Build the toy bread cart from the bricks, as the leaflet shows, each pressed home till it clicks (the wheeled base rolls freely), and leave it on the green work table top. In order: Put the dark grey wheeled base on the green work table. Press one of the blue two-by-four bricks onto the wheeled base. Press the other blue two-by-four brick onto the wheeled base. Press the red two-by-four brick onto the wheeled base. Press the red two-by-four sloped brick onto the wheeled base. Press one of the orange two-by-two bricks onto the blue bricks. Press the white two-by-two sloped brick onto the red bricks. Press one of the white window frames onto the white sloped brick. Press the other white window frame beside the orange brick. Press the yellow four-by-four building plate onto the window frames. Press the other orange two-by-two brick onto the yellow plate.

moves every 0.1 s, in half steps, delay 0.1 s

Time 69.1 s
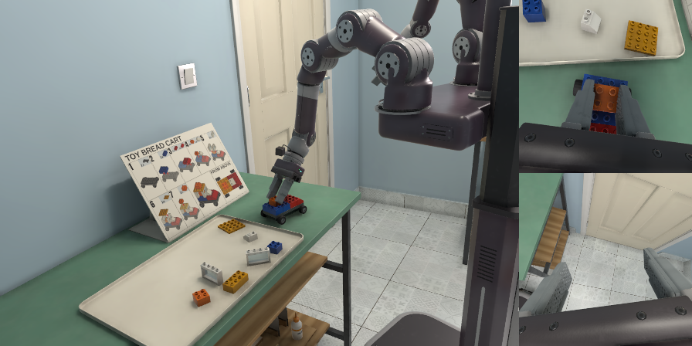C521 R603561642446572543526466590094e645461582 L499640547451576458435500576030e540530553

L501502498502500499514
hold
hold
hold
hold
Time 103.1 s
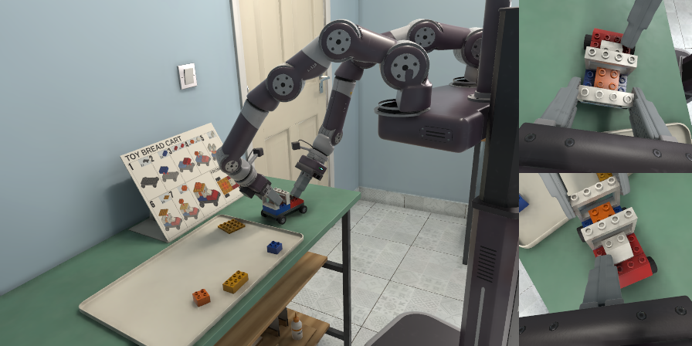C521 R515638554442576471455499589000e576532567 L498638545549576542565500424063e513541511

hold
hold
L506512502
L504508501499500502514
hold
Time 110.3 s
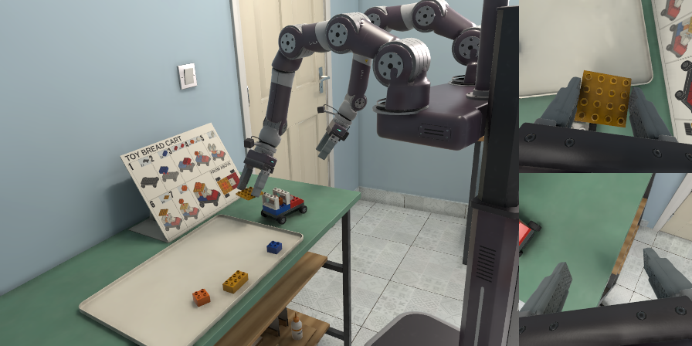C521 R544624612441581499505505600093e596512600 L485628546456583464436499577063e529516548

L599492518498496499500
L582506509
L551512503
L521512499500500500500
hold
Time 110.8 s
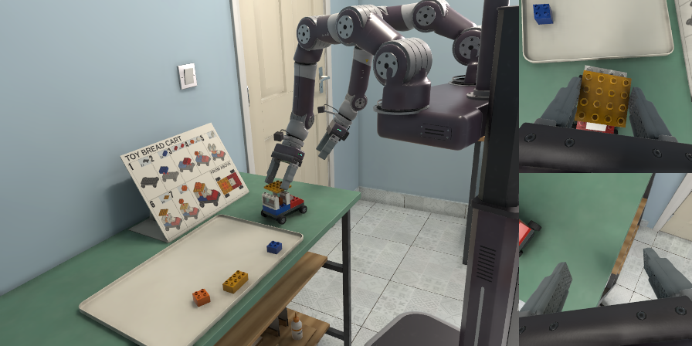C521 R545624612441581499505505600093e596512600 L502629549457582463435500576063e539515555

hold
hold
L504498499
hold
hold
hold
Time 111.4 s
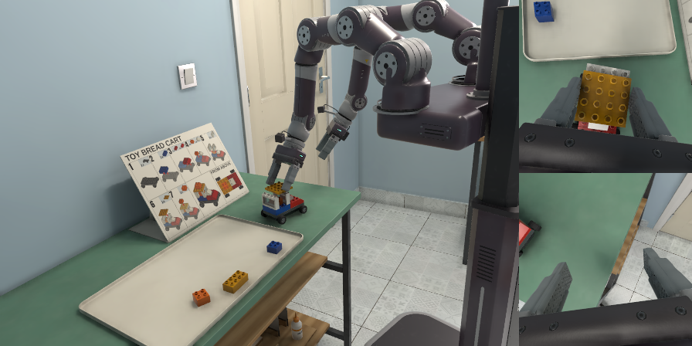C521 R544624612441581499505505600093e596512600 L502629549457582463435500576063e539515555

hold
hold
L501498498
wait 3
L495500495
L490502489
L490502489
L494500492
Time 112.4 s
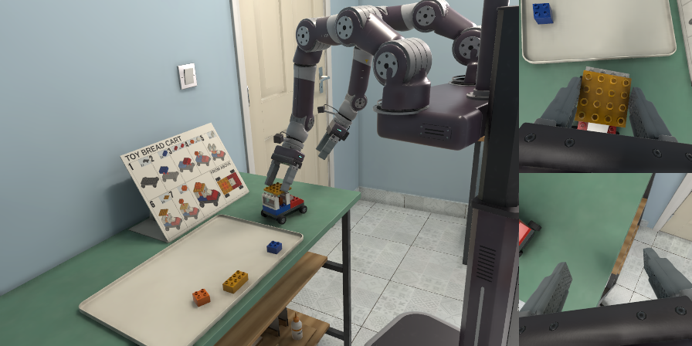C521 R544624612441581499505505600093e596512600 L501630548457582463435500576063e537516554

L495498495
L497498497
L499498498
hold
L502502499
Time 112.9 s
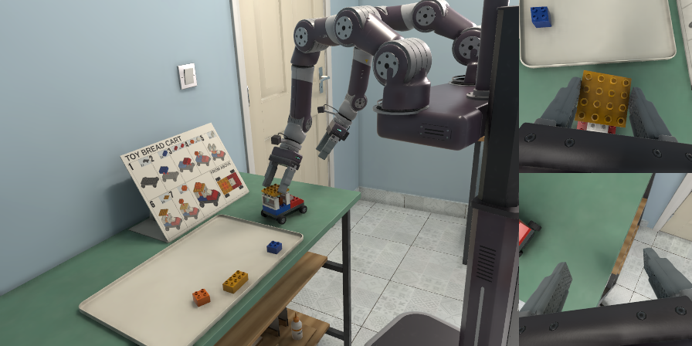C521 R544624612441581499505505600093e596512600 L499630547457582463435500576063e537516553

L502504499
L502504499
L502502501
L500502500
hold
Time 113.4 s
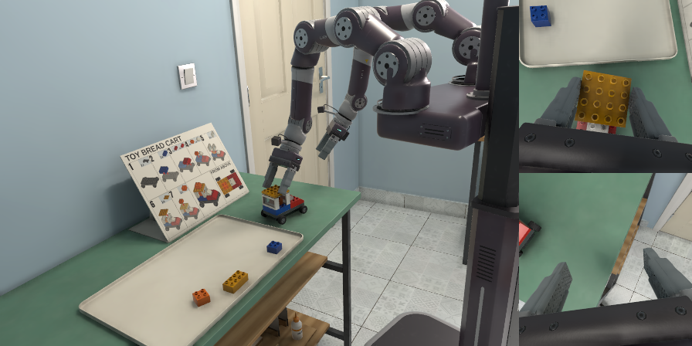C521 R544624612441581499505505600093e596512600 L500631547457582463435500576063e537517554

L501504498
L503504497
L502506499
L500508500
L501510498
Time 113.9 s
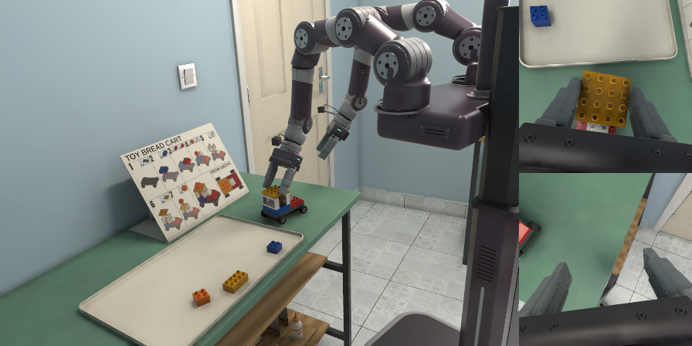C521 R545624612441581499505505600093e596512600 L500631547456582463435500576063e537517554

L499512498
L497518495502498499500
L497526495
L497526495503500497500
L497528495
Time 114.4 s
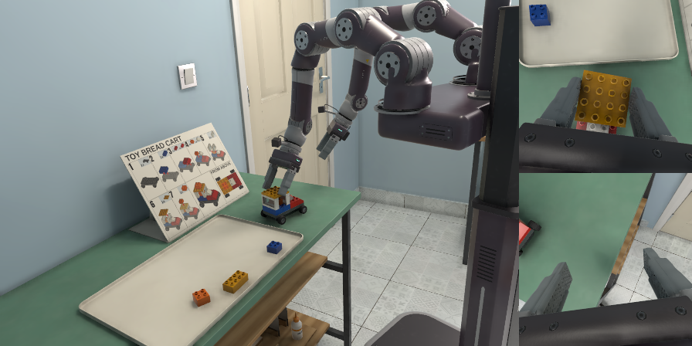C521 R545624612441581499505505600093e596512600 L499632547456582462435500576063e536518554

L497528495
L497528495
hold
hold
hold
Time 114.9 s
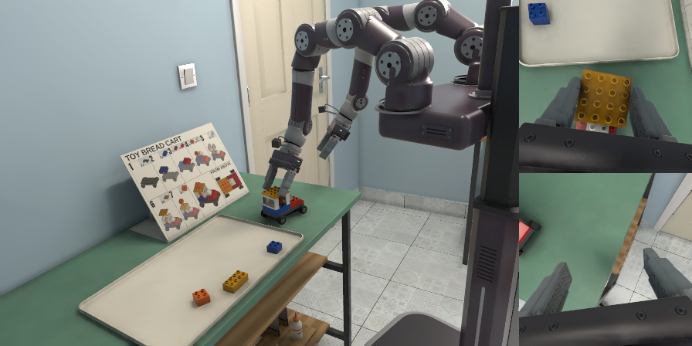C521 R545624612441581499505505600093e596512600 L499633547456582463435499576063e536519554

L499514496
L501504498501500498514
L501502498
hold
R505496497500500500500
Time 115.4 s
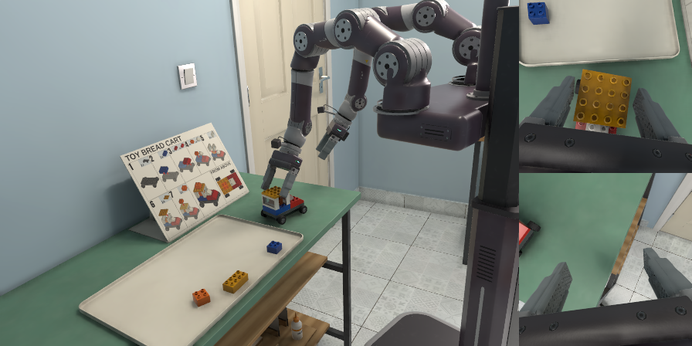C521 R544624613442581499505505600093e596512600 L499633547457582463435500576077e536519554

hold
hold
L502496499
L501482498
L497466497
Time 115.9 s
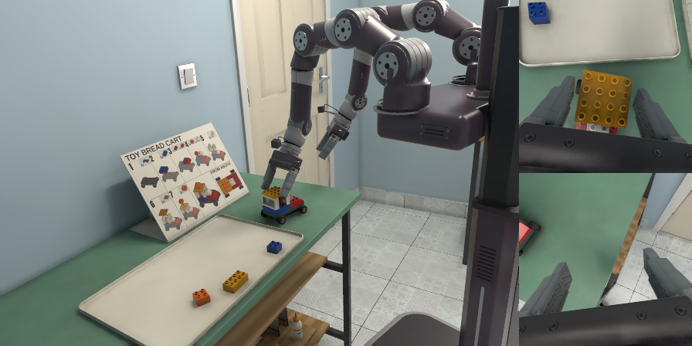C521 R545624612442581499505505600093e596511600 L499632546457582463435500576077e536517553

L478454490502500501500
L456452478503502503500
L426468460505504503500
L401486443507506506468
L395496427506508508500
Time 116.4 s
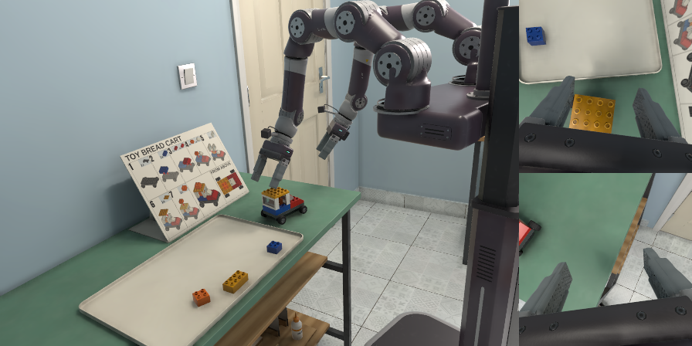C521 R545624612442581499505505600093e596511600 L489623542455583466436497577077e531509546

L400498416504508507500
L411500406502506507500
L420504396502506507500
L432506389500508508500
L444508384498508508500
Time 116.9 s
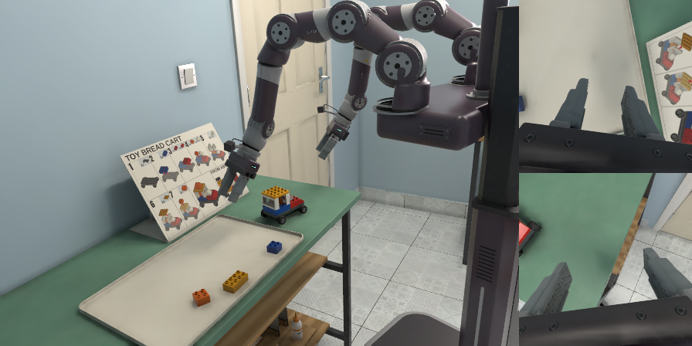C521 R545624612442581499505505600093e596511600 L461624515449582473442490581045e514512519

L455512379497506505500
L466516375495506505500
L480518373493506504500
L490518371493506504500e492530413
L503520371491506502500e494528412
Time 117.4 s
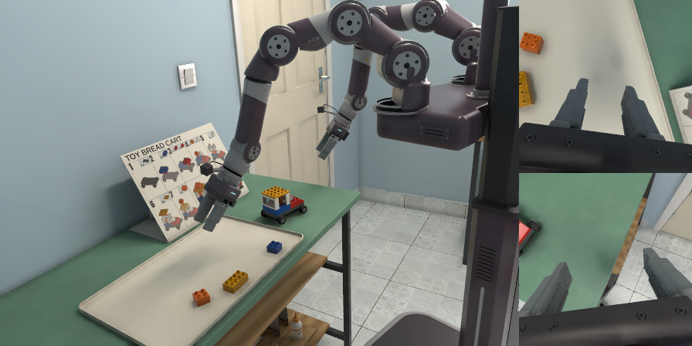C521 R544624612442581499505505600093e596512600 L451628482444579473448492585045e510519494

L514524374490504499500
L523526382490504499500
L525528397490504499500
L522524433
L512514468
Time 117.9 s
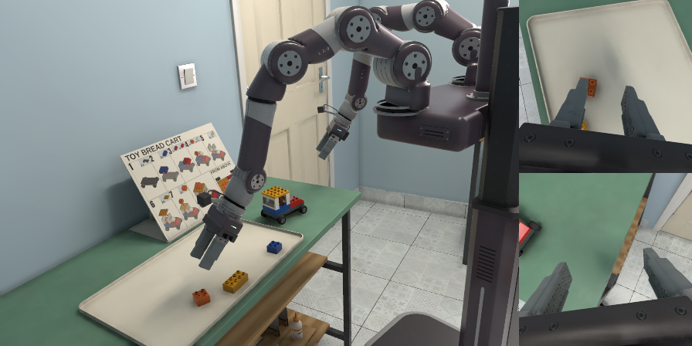C521 R545624612442581499505505600093e596512600 L454636451444577470452499588045e512527475

L507506489
hold
L502498501498500499500
hold
hold
